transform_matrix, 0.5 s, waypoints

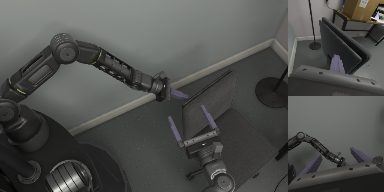R 500 -310 909, 41 91 -7, 91 -41 -2, 110. L 672 -163 624, 55 -63 -54, -75 -66 1, 0. Camera 128 -581 1859, 29 40 -87, 72 -69 -7
right matrix: 0.043 0.910 0.412 0.500 0.056 -0.414 0.909 -0.310 0.997 -0.016 -0.069 0.909; gripper: 0.110
left matrix: 0.366 -0.747 0.555 0.672 -0.403 -0.664 -0.629 -0.163 0.839 0.006 -0.544 0.624; gripper: 0.000

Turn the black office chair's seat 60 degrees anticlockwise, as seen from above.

right matrix: 0.042 0.910 0.412 0.499 0.057 -0.414 0.909 -0.311 0.997 -0.015 -0.069 0.909
left matrix: 0.320 -0.823 0.469 0.603 -0.460 -0.568 -0.682 -0.204 0.828 0.003 -0.561 0.626
